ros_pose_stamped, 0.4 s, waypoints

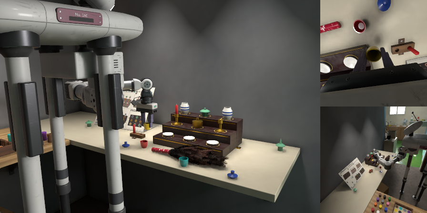R 633 133 104, 0 0 -100, -4 100 0, 38. Base. Camera -444 -776 485, 78 59 -20, 60 -80 -2
pose: {position: {x: 0.6334, y: 0.1334, z: 0.1041}, orientation: {x: 0.018, y: -1.000, z: -0.001, w: 0.001}}
gripper: {position: 0.0384}
base: {forward: 0.0000, left: 0.0000, turn_left: 0.000}

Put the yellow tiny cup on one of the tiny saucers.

pose: {position: {x: 0.6739, y: 0.0521, z: 0.1118}, orientation: {x: 0.018, y: -1.000, z: 0.001, w: 0.000}}
gripper: {position: 0.0005}
